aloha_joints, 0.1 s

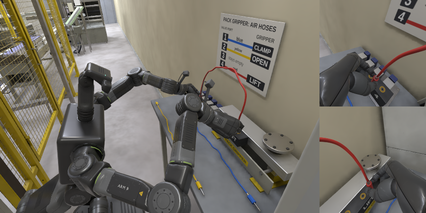R joints 115 46 -68 103 -135 97 -54, 663 -247 1040, 69 32 -65, 41 -91 0, 2, tips 17 34 124, 16 58 126, 6 45 63, -10 43 56, -22 42 51. L joints 122 29 -89 98 46 -93 148, 687 117 974, 69 -32 -65, -42 -91 0, 1, tips 12 -36 124, 17 -58 126, 6 -45 62, -10 -43 56, -22 -42 51. Torso joints 116. Base. Camera 265 -716 1498, 19 83 -53, 96 -26 -7
[2.122, 0.506, -1.562, 1.710, 0.797, -1.621, 2.579, 0.01, 0.012, -0.036, 0.124, 0.017, -0.058, 0.126, 0.006, -0.045, 0.062, -0.010, -0.043, 0.056, -0.022, -0.042, 0.051, 2.008, 0.796, -1.183, 1.793, -2.353, 1.692, -0.936, 0.02, 0.017, 0.034, 0.124, 0.016, 0.058, 0.126, 0.006, 0.045, 0.063, -0.010, 0.043, 0.056, -0.022, 0.042, 0.051, 0.116, 0.000, 0.000, 0.000]

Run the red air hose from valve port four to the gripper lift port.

[2.121, 0.509, -1.564, 1.718, 0.788, -1.621, 2.585, 0.00, 0.021, -0.060, 0.114, 0.021, -0.033, 0.115, 0.006, -0.045, 0.062, -0.010, -0.043, 0.056, -0.021, -0.041, 0.051, 2.006, 0.802, -1.179, 1.798, -2.352, 1.682, -0.940, 0.00, 0.018, 0.049, 0.119, 0.018, 0.044, 0.121, 0.006, 0.045, 0.062, -0.010, 0.044, 0.055, -0.022, 0.042, 0.051, 0.116, 0.000, 0.000, 0.000]
